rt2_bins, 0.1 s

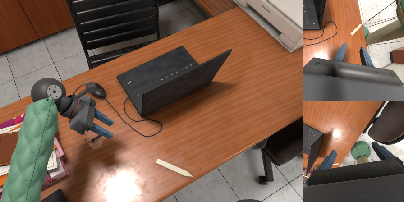R 687 46 407, 0 0 -100, 0 -100 0, 110. L 299 639 209, 2 -69 -72, -88 -35 31, 42. Camera 45 409 915, 47 16 -87, 28 -96 -2

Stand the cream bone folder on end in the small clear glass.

0 128 129 128 128 128 128 0 128 120 125 129 138 139 159
